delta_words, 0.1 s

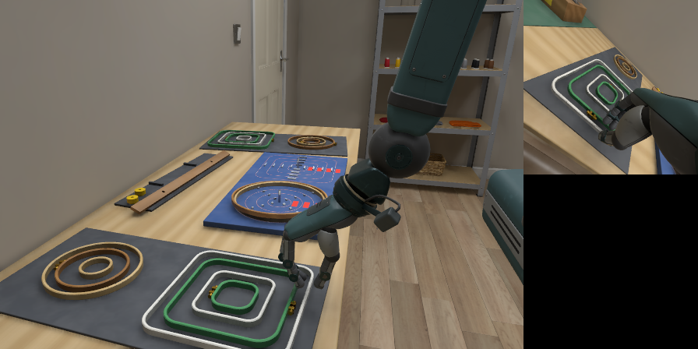R 72 354 514, 3 100 -1, -95 3 30, 13, tips 15 33 124, 21 61 126, 4 61 125. Base. Camera 400, 0 34 94, 100 0 0

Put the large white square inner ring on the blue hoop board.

R right 1 down 18 away 1 tipaway 0t500500500i500500500m500501501 B500500500
